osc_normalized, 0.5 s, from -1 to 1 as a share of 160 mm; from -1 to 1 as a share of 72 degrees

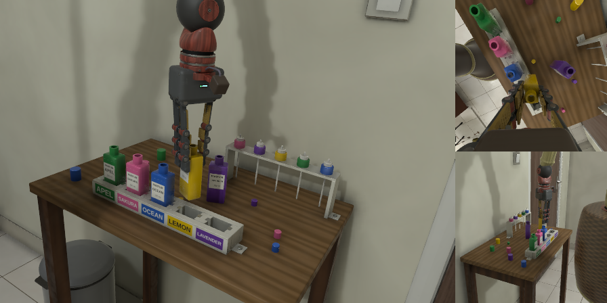R 533 -145 142, 1 1 -100, 99 -13 0, 29. Base. Camera 109 -671 433, 65 66 -38, 73 -68 9

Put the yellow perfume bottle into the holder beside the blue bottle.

[-0.107, -0.139, -0.048, -0.002, 0.003, 0.261, 0.71, 0.000, 0.000, 0.000]
